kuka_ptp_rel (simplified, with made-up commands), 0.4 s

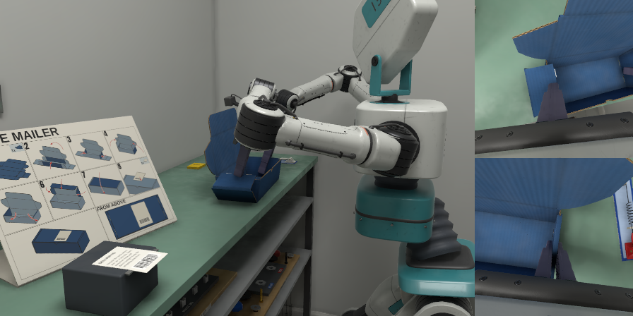R joints 129 45 -124 115 -84 67 61, 485 -205 894, 32 1 -95, 6 -100 1, 9. L joints 106 40 -85 115 -89 79 78, 466 76 951, 35 -24 -91, -3 -97 25, 0. Torso joints 242. Base. Camera 20 1237 1249, 35 -91 -20, -93 -36 -1

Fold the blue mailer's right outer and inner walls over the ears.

R: PTP_REL {A1 -0.14, A2 -0.05, A3 -0.04, A4 0.02, A5 -0.16, A6 -0.10, A7 0.11}
R: GRIP(4.4)
L: PTP_REL {A1 0.02, A2 0.11, A3 0.02, A4 0.11, A5 0.03, A6 0.01, A7 0.01}
